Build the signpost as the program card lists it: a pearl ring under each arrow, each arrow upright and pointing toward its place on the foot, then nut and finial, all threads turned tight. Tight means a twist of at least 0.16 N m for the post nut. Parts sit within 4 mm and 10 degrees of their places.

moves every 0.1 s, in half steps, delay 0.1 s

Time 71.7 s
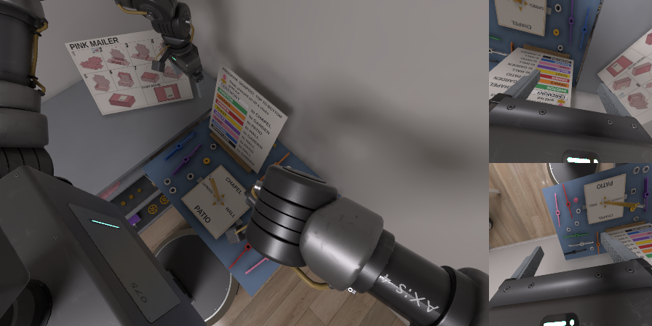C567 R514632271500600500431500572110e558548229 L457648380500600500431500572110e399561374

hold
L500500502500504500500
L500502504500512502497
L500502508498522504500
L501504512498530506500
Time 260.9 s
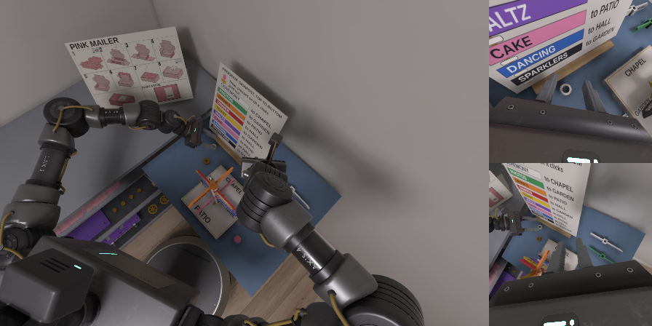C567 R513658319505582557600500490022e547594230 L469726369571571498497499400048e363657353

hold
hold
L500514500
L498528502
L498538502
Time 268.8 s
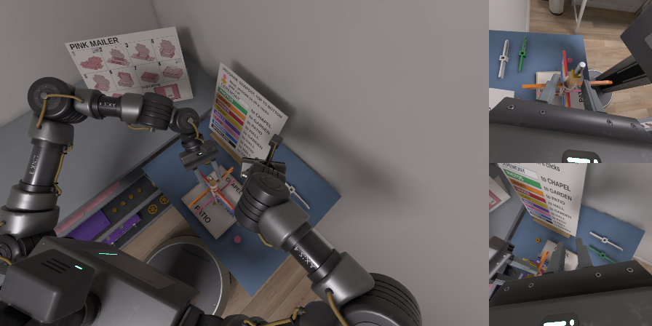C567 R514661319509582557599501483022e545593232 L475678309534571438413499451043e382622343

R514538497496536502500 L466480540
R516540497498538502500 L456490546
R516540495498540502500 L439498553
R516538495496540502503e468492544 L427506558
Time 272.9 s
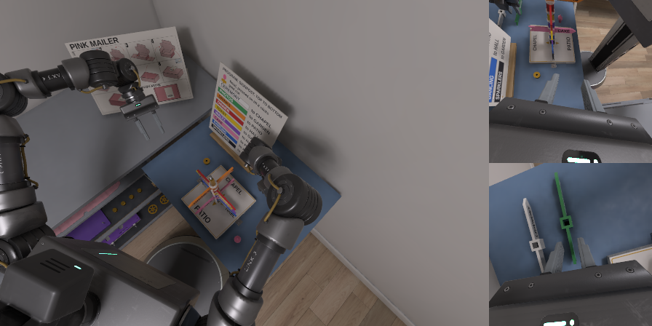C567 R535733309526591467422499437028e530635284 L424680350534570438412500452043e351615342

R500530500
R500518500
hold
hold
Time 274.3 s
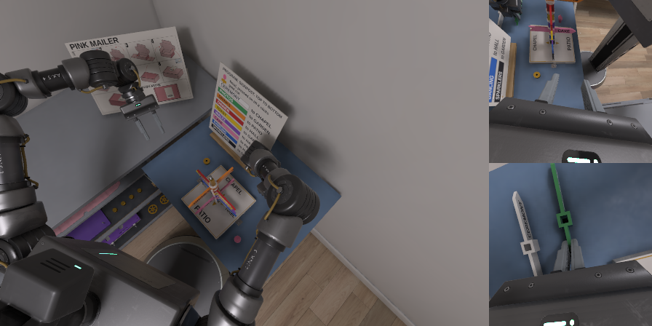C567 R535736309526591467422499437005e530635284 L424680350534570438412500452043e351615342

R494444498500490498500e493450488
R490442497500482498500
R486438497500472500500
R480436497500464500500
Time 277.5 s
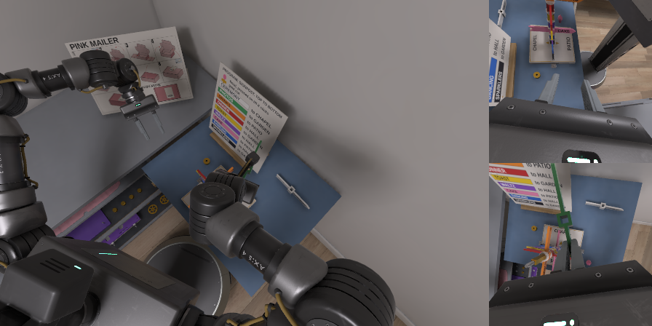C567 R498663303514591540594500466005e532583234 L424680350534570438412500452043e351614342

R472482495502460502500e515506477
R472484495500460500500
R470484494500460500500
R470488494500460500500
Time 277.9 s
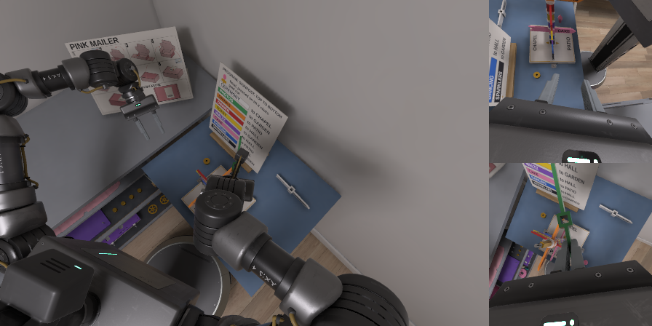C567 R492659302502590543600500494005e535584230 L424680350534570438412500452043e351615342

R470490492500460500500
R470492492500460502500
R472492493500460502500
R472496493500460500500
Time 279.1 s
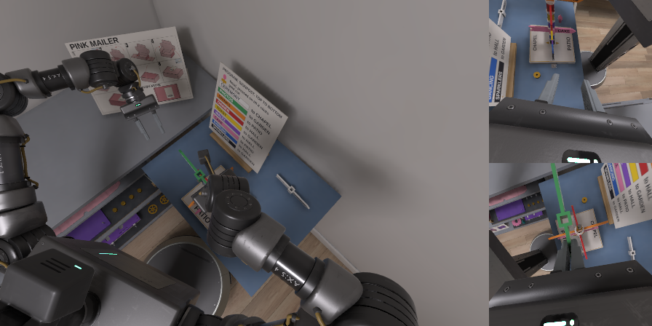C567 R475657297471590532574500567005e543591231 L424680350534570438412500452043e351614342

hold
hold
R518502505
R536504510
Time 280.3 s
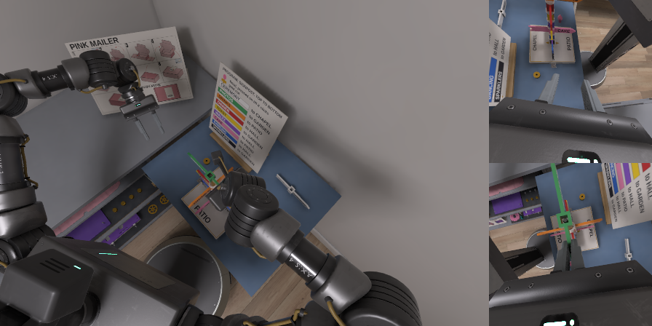C567 R483665300470590531572500569005e548596232 L424680350534570438412500452043e351615342

R500514500e506506506
R498514500e506506506
R500514500e504504504
R500514500
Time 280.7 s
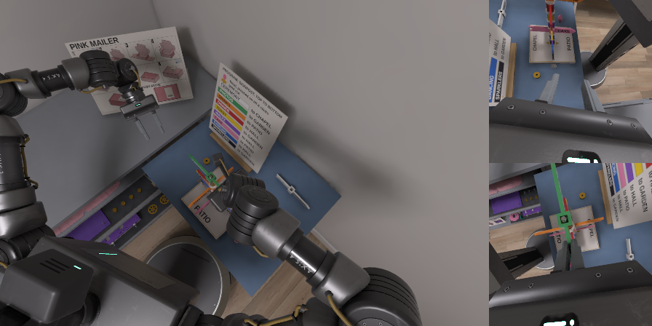C567 R483668300470590531572500569005e548597233 L424680350534570438412500452043e351614342

R500522500
R500532500
R500540500
R500538500
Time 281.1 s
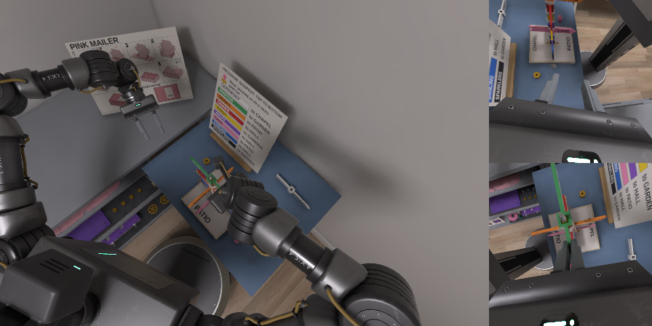C567 R483673300470590531572500569005e550599236 L424680350534570438412500452043e351614342

R500530500
R500522500
hold
R500504500500500500517
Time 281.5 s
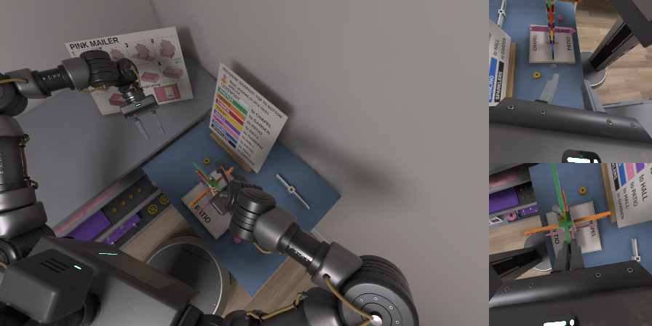C567 R483679300470590531572500569005e550602238 L424680350534570438412500452043e351614342

hold
hold
hold
hold
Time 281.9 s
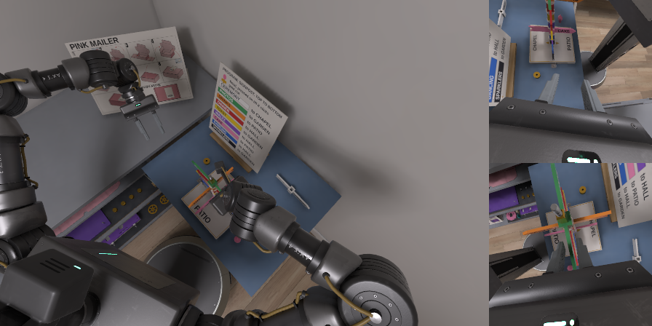C567 R483679300470590531572500569022e550602238 L424680350534570438412500452043e351614342

hold
R509486488
R519472479
R527462477e515492449
R533458484e511492450
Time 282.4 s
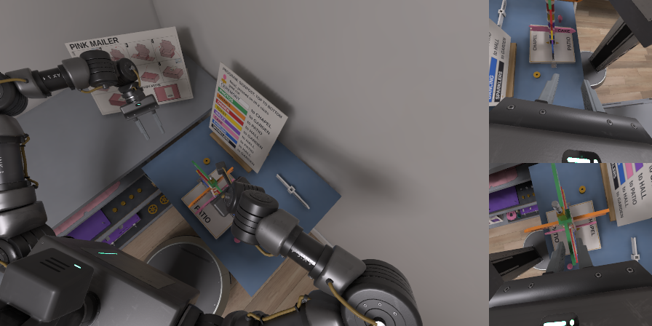C567 R486675297470590531572500569022e552601232 L424680350534570438412500452043e351614342

R538452504500500500500e506492460
R545446526e501492476
R555448549e494492496
R563460563e491494512
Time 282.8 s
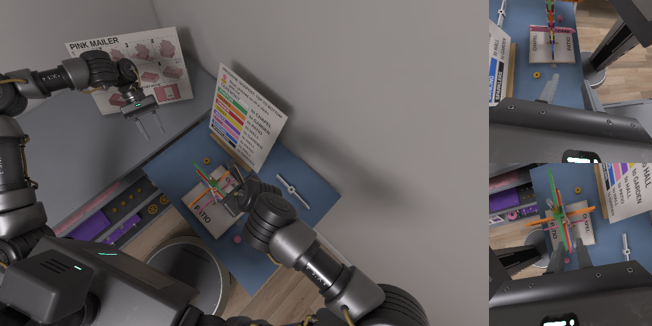C567 R494665299470590531572500569022e553600226 L424680350534570438412500452043e351614342

R561504565e499510528
R555550557e510528537
R544580544e518540539
R534582536e518540533
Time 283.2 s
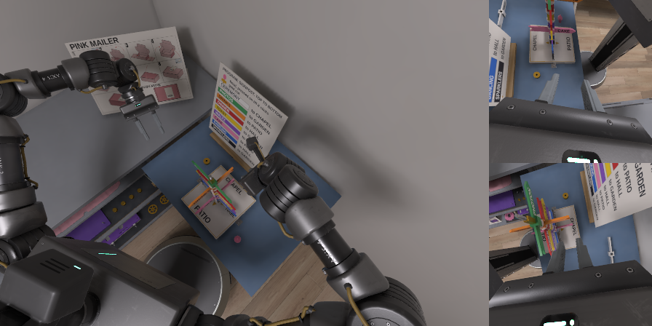C567 R506668312470590530572501569022e554604233 L424680350534570438412500452043e351615341

R523568523
R515546517
R508524508
hold
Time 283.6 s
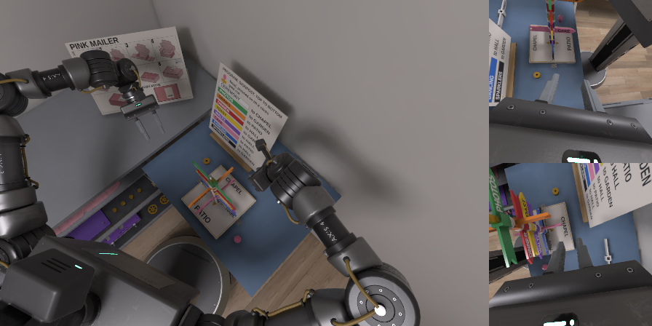C567 R511681317470590531572500569022e556609237 L424680350534570438412500452043e351615341

hold
hold
hold
B500500499
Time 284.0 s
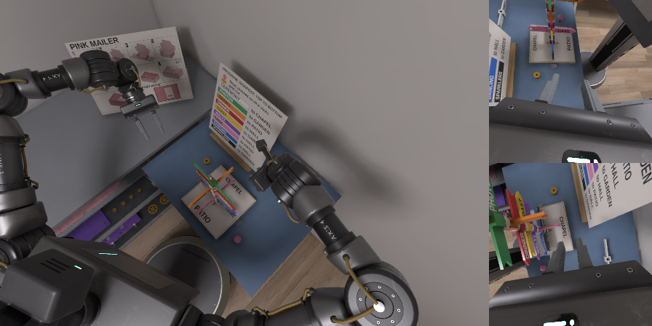C567 R511681317470590531572500569022e556609237 L424680350534570438412500452043e351615342

B503500491
B507500476
R504500498 L504500500 B513500458
B517499444
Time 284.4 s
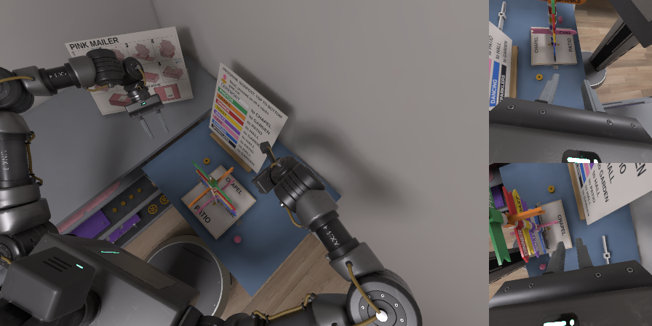C567 R517681313472590533576500565022e558609231 L433680352531570436410500457043e360615348

L508500500 B520499434
R504502498 B521499429
B522499429
B520499433
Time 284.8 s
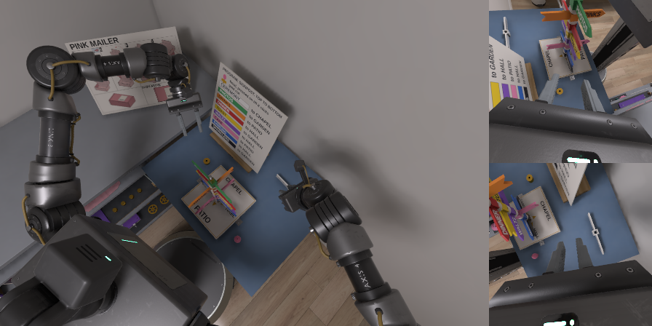C567 R539681298479590537587500548022e563610209 L465680353517570431403500476043e392615363

B517499443
B513499457
R496498500 B508500474
hold
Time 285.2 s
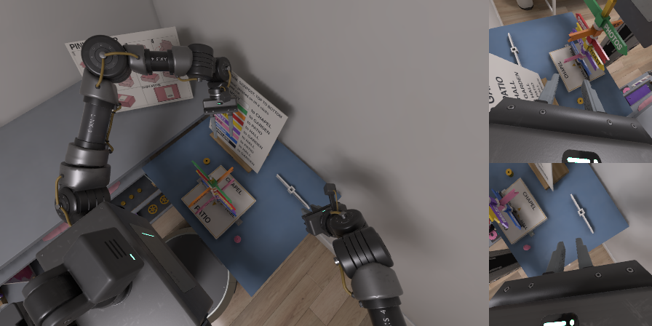C567 R552682286484590540593500536022e563610195 L486680350507570429401499489043e415615370

R494498504 L492500502
hold
hold
R502500500
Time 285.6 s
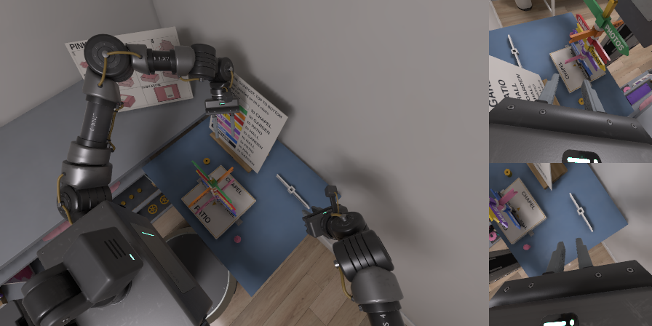C567 R551681286484590540593500536022e563609195 L484680350508570429401500489043e414615370

hold
hold
hold
L485500519500492500500
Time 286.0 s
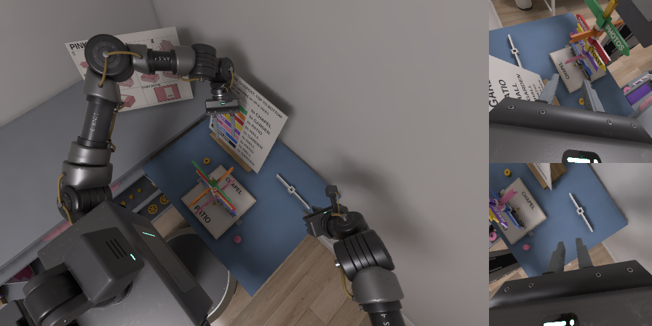C567 R552681286484590540593500536022e563609195 L485680350508570429401500489043e414615370

L470502540500484500500
L453504562500476500500
L442506575502470500500
L439508585502464500500
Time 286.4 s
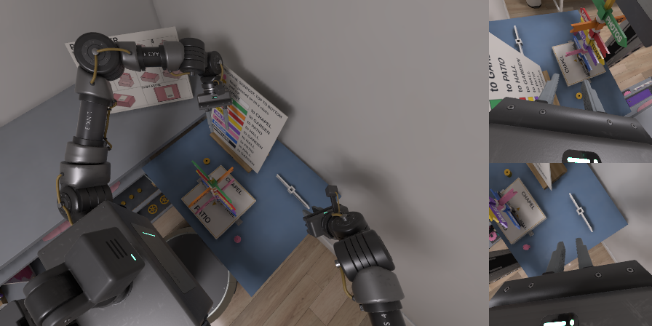C567 R552681286484590540593500536022e563609195 L476681361518571432403500474043e402616373

L439512591502462502500
L447514595504462502500e437524513
L453518600506462502500e449526511
L461524602506462504500e465526510
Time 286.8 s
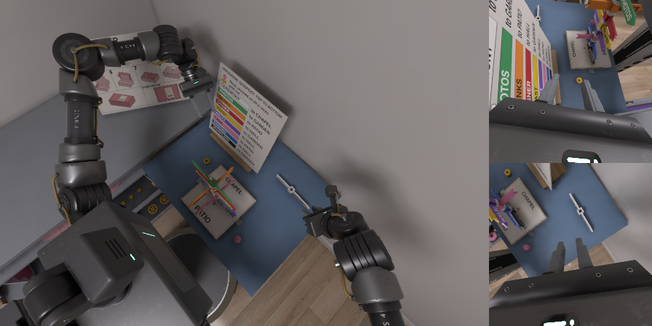C567 R552681286484590540593500536022e563609195 L465683381535572440414500449043e388621376

L468530606506462504503e481530511
L485540603506462504500e499536514
L503550598506462506500
L525564587506464506500
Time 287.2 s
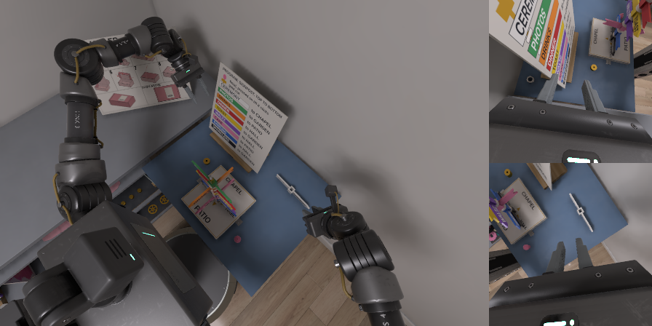C567 R552681286484590540593500536022e563609195 L460691402547575454431499428046e387627378

L542574576508466506500
L557580561508470506500
L568582546506472506500
L577582526504478504500
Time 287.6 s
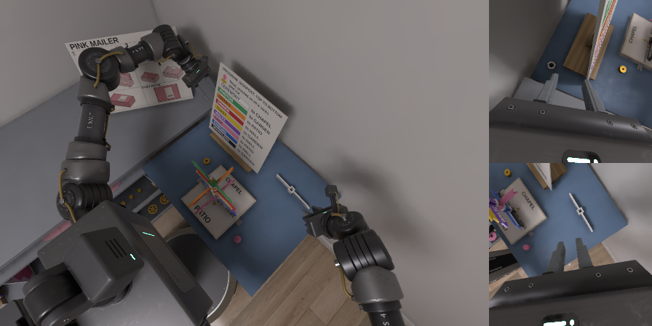C567 R552681286484590540593500536022e563609195 L470707415552579468448499414046e396638381

L584580510504482504500
L582572496504486504500
L575564490504490502500
L559550489502492500500
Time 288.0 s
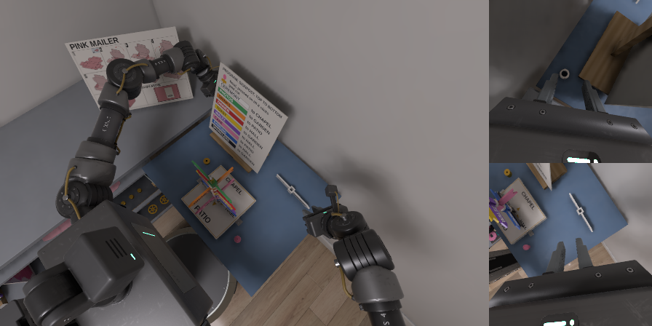C567 R552681286484590540593500536022e563609195 L486722416552581475457499410046e409648382

L542536492502494500500
L522518495
L510506497
hold
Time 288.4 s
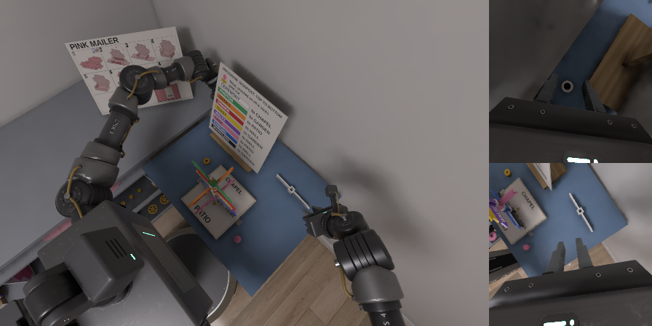C567 R552681286484590540593500536022e563609195 L491727415553582477460500408046e413652381

hold
hold
L500514500
L498528500
L498538500
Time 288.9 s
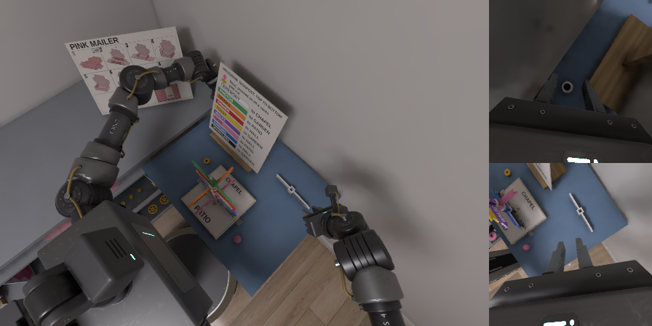C567 R552681286484590540593500536022e563609195 L491729415553582477460500408046e413654381

L500536502
L500536502
L498530502
L498518500
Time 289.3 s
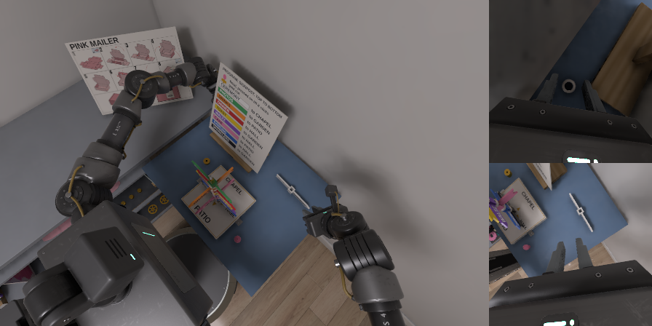C567 R552681286484590540593500536022e563609195 L491736416553582477460500408046e415659381

hold
hold
L500500500500500500460
L500500500500500500460
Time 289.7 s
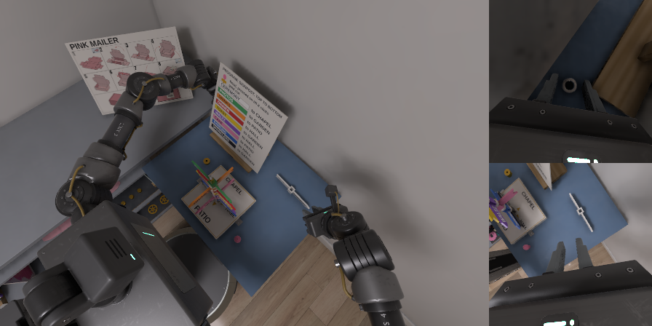C567 R552681286484590540593500536022e563609195 L491737416553582477460500408042e415659381

L500500500500500500460
L500498498500500500472
L500496500
L500482500
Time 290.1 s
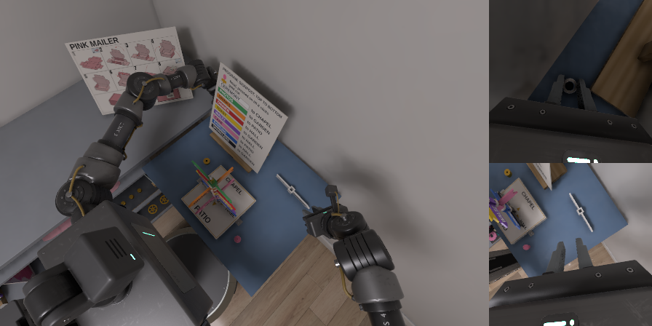C567 R552681286484590540593500536022e563609195 L491737416553582477460500408025e415659381

L498466500
L492452502
L480452501
L458452504500502500500
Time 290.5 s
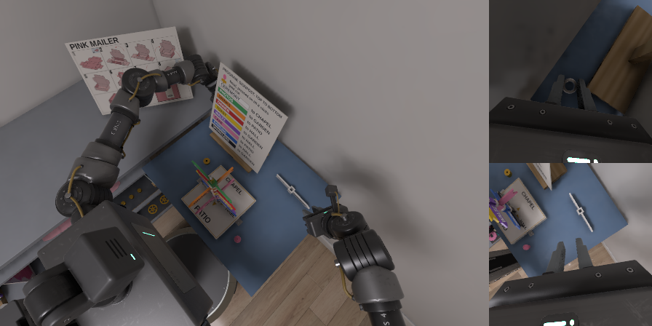C567 R552681286484590540593500536022e563609195 L489729416553582477460500408025e411653382

L436454507
L420448504498504502500
L412442495498506502500
L421430480500508500500
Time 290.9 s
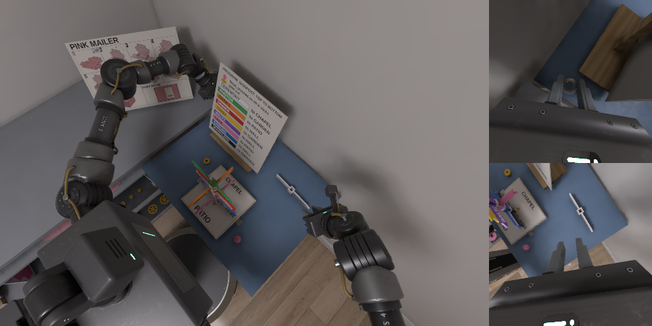C567 R552681286484590540593500536022e563609195 L474719416552582475458500409025e397645383

L432422462500508500500
L449416445500510502500
L461416436498510502500
L474416429498512500500
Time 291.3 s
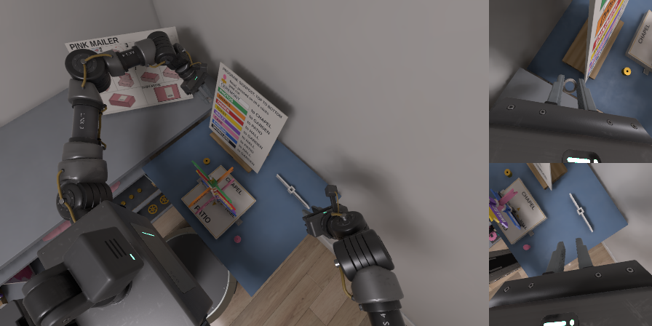C567 R552681286484590540593500536022e563609195 L463703406550582473453500412025e381635380

L480418425498512500500
L484420419500514502500
L488422415500514502500
L495426412500516500500
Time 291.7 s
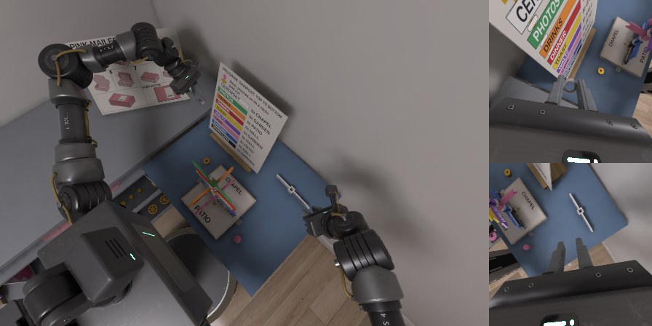C567 R552681286484590540593500536022e563609195 L460686390548582469445500416025e372628377

L497430410498516500500
L499432408498518500500
L501434408498518500500
L503438404498518500500
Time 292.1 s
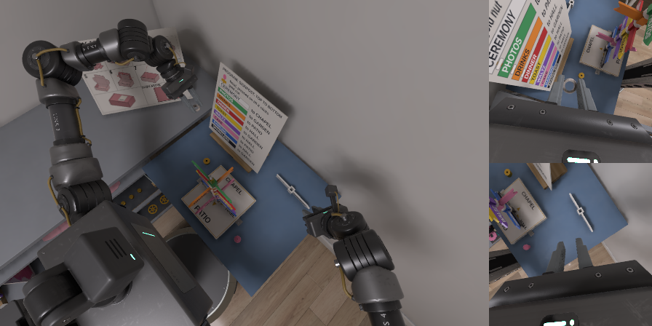C567 R552681286484590540593500536022e563609195 L459673372544582463436500423025e369623374

L507442402498518500500
L509446400500520500500
L509450398500520500500
L512458394498520500500e519470489
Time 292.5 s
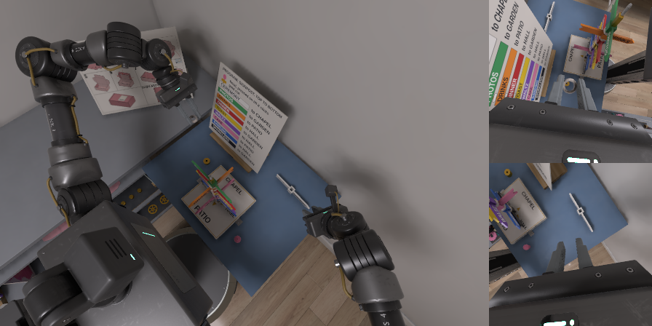C567 R552681286484590540593500536022e563609195 L461662352539582458426500433025e370618372

L516466393498520500500
L522476391498520500500
L526486391498520500500
L527498399498518500500
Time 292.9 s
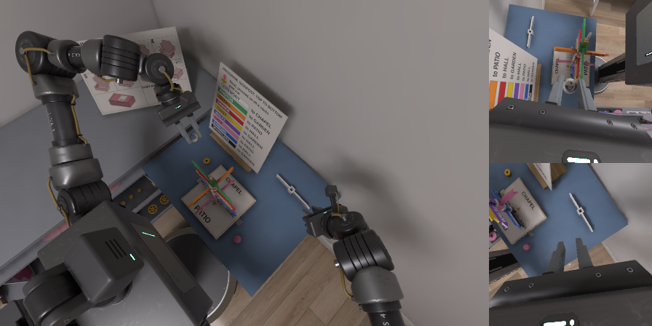C567 R552681286484590540593500536022e563609195 L465656330532582453418500443025e377613371

L527502409498516500500
L522504429498512500500e544486496
L517504449498510498500e532488496
L509502472
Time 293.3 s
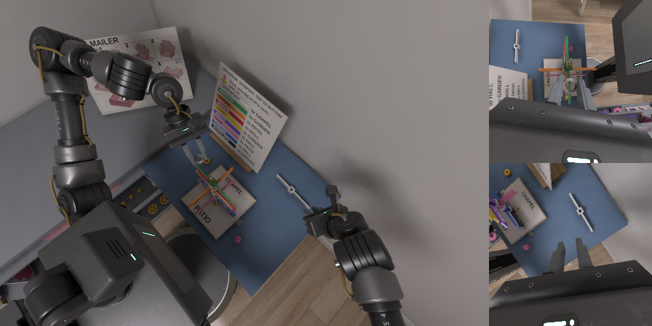C567 R552681286484590540593500536022e563609195 L469657315528582450413500451025e386610370

hold
hold
hold
hold
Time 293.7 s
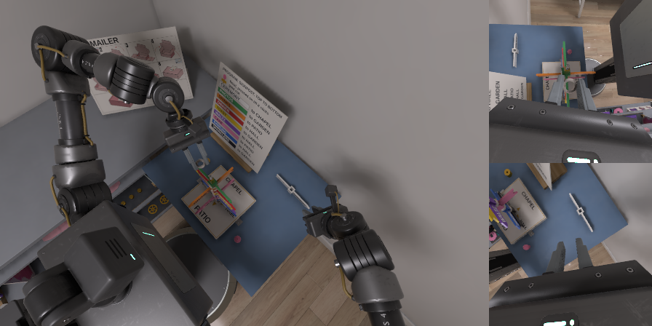C567 R552681286484590540593500536022e563609195 L470657314528582449412500452025e387610370

L513502485
L526502469
L534504460
L532506462
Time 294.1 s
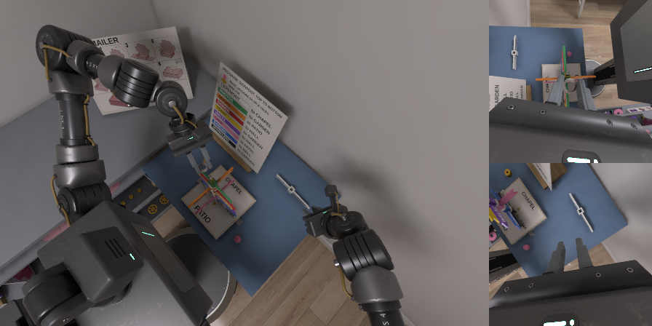C567 R552681286484590540593500536022e563609195 L474658309528582449412500452025e393608369

L521514473
L509522488
L500526498
L498526502
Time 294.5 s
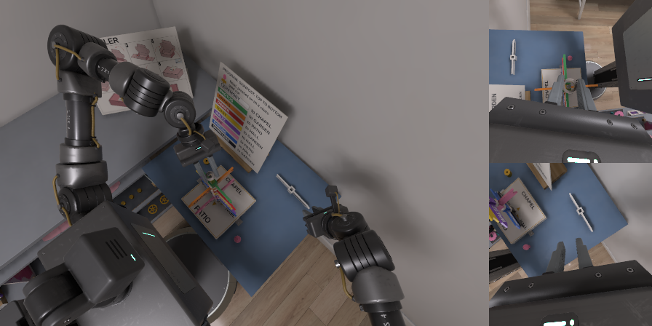C567 R552681286484590540593500536022e563609195 L477662306528582449412500452025e398609370

L500524500
L500520500
L500516500
L500514500
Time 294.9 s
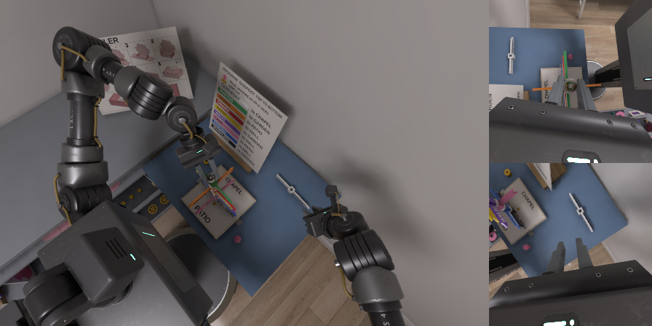C567 R552681286484590540593500536022e563609195 L477666306528582449412500452025e399611371

L500514500
L500516498
L500520498
L500524500e504504502
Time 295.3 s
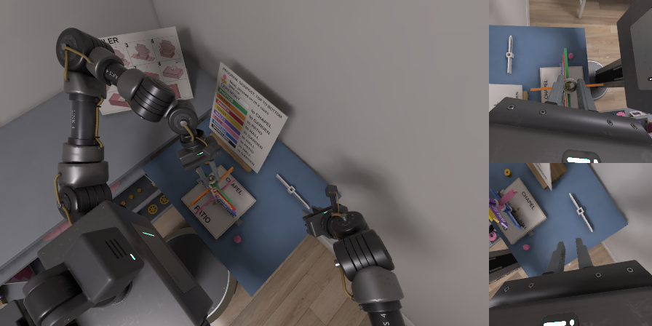C567 R552681286484590540593500536022e563609195 L477669305528582449412500452025e400613372

L500524500
L498520500
L498512500
L500504500500500500519
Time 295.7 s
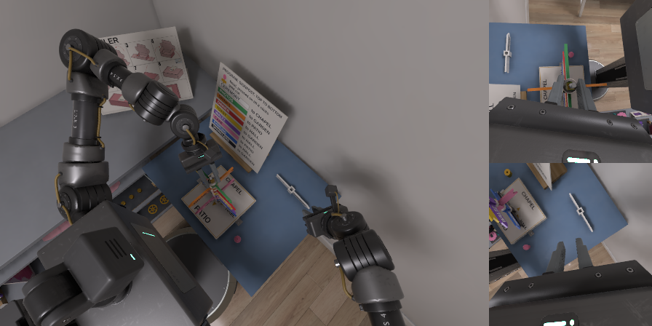C567 R552681286484590540593500536022e563609195 L477674306528582449412500452025e400614372

L500500500
hold
hold
hold
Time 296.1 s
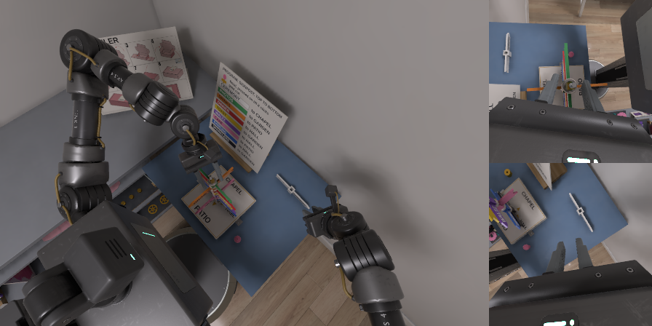C567 R552681286484590540593500536022e563609195 L477674306528582449412500452044e400614372

hold
L493486512
L487474525
L486470537
L488476541
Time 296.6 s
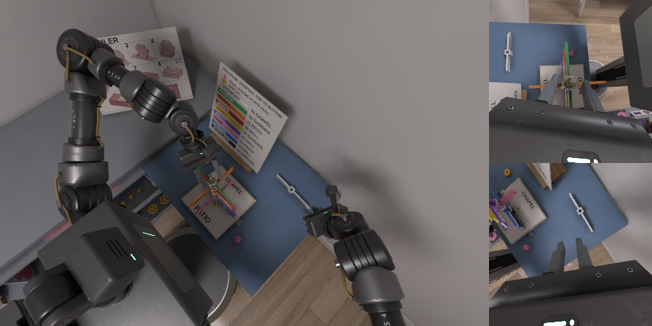C567 R552681286484590540593500536022e563609195 L475670309528582449412500452044e396614373

L499490554
L512506567
L524522579
L531530590e512512505
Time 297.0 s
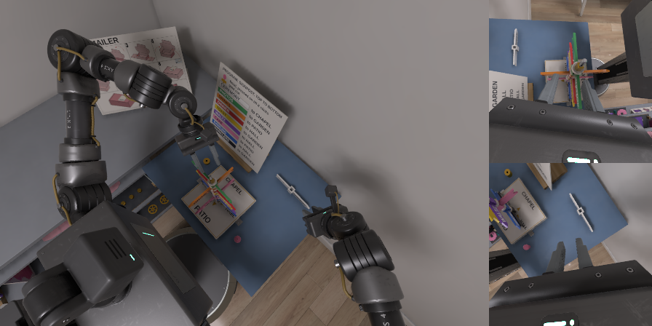C567 R552681286484590540593500536022e563609195 L476669321528581449412500452044e393616374

L533536594e518508503
L533536596
L529534588
L528530578
